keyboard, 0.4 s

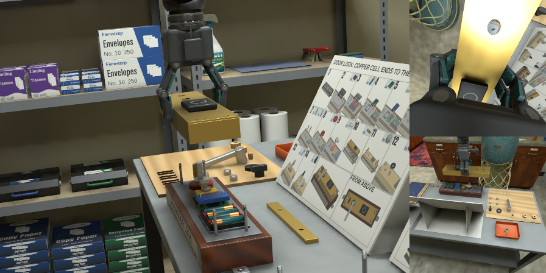R -35 174 1038, 0 100 1, 98 0 21, 82. Camera 381, -2 21 98, 100 8 0

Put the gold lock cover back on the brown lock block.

> d13 f38 s51 x10
